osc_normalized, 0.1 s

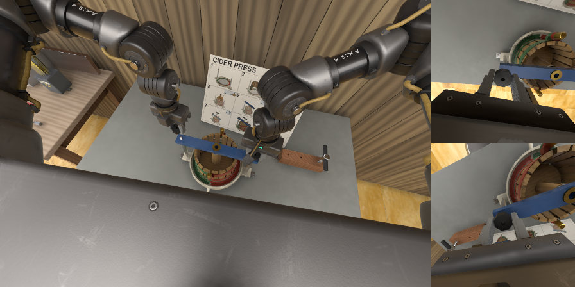R 360 -86 963, 0 0 -100, 23 97 0, 36. L 401 197 998, 1 0 -100, -25 -97 0, 36. Base. Camera 112 10 1495, 45 8 -89, 17 -99 0

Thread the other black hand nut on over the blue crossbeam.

[0.000, 0.000, 0.000, 0.000, 0.000, 0.000, 1.00, -0.011, -0.009, -0.030, 0.000, 0.001, 0.006, 0.52, 0.000, 0.000, 0.000]
